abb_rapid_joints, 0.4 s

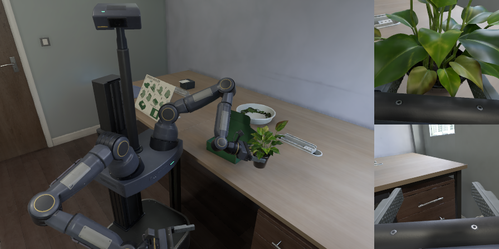R joints 83 80 63 96 28 35 43, 535 -289 107, 72 69 3, 69 -72 0, 100. L joints 29 56 34 118 29 -88 134, 562 295 136, 79 54 -30, 56 -83 0, 85. Torso joints 481. Base. Camera 821 -762 848, -49 74 -46, 83 55 0
T_ROB_R: MoveAbsJ [83.3,80.0,62.9,96.5,28.1,35.3,43.4], vmax, fine, tool0;
T_ROB_R: g_MoveTo 100.3;
T_ROB_L: MoveAbsJ [28.7,55.6,33.9,118.4,28.9,-88.1,134.0], vmax, fine, tool0;
T_ROB_L: g_MoveTo 85.0;
Set_torso [480.6];
Set_base [0.0,0.0,0.0];

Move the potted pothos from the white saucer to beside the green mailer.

T_ROB_L: MoveAbsJ [27.8,56.3,33.8,117.0,27.9,-86.8,133.3], vmax, fine, tool0;
T_ROB_L: g_MoveTo 82.3;
Set_base [-0.2,-8.8,1.9];
